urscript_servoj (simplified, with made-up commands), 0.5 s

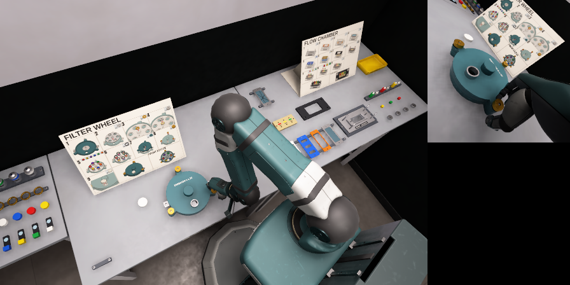R joints -6 70 140 -67 0, 358 47 900, 0 0 -100, 99 11 0, 24, tips 15 21 124, 16 75 125, 6 44 74. Torso joints 870. Base. Camera 178 338 1943, 31 -37 -88, -66 -75 9
servoj([-0.1059, 1.2236, 2.4400, -1.1700, -0.0017])
rq_move(192)
set_thumb([0.015, 0.021, 0.124])
set_index([0.016, 0.075, 0.125])
set_middle([0.006, 0.044, 0.074])
set_torso([0.870])
set_base([0.000, 0.000, 0.0000])

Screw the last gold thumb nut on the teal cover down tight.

servoj([-0.0870, 1.2092, 2.4179, -1.1328, 0.0025])
rq_move(193)
set_thumb([0.015, 0.020, 0.124])
set_index([0.015, 0.073, 0.125])
set_base([0.000, 0.000, -0.0003])
